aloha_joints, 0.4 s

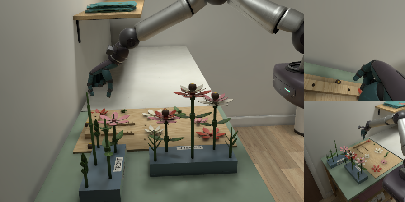R joints 33 65 38 61 -55 28 39, 769 -148 138, 5 14 -99, 94 -34 0, 35, tips 15 13 124, 15 81 125, 6 44 74, -10 40 66, -21 39 60. Torso joints 711. Base. Camera 572 1075 532, 0 -94 -33, -100 1 -4
[0.569, 1.142, 0.656, 1.067, -0.959, 0.492, 0.682, 0.36, 0.015, 0.013, 0.124, 0.015, 0.081, 0.125, 0.006, 0.044, 0.074, -0.010, 0.040, 0.066, -0.021, 0.039, 0.060, 0.711, 0.000, 0.000, 0.000]

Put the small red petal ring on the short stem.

[0.599, 1.410, 0.695, 0.701, -0.908, 0.537, 0.507, 0.36, 0.015, 0.013, 0.124, 0.015, 0.081, 0.125, 0.006, 0.044, 0.074, -0.010, 0.040, 0.066, -0.021, 0.039, 0.060, 0.712, 0.000, 0.000, 0.000]
